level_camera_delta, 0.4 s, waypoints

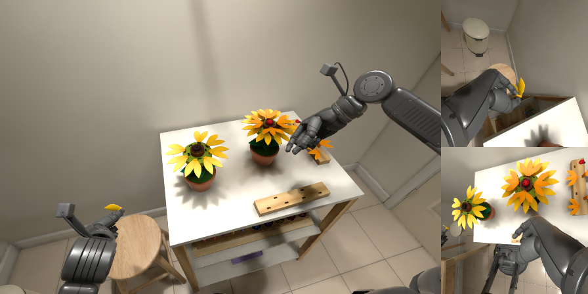R 196 405 384, -63 55 -55, -7 66 75, 17, tips 15 24 125, 15 69 125, 6 44 75, -10 40 66, -21 39 60. L -291 553 273, 20 50 84, 85 -52 11, 0, tips 15 -39 123, 16 -55 124, 6 -45 64, -10 -42 57, -22 -41 52. Base. Head -14 46. Camera 1456, 0 72 69, 100 0 0

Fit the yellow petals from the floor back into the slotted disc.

R493515477460521531497t500502500i500499500m500501500r500500500l500500500 L560388568535537520500t501496500i500505498m500500500r500500500l500500500 B500500500
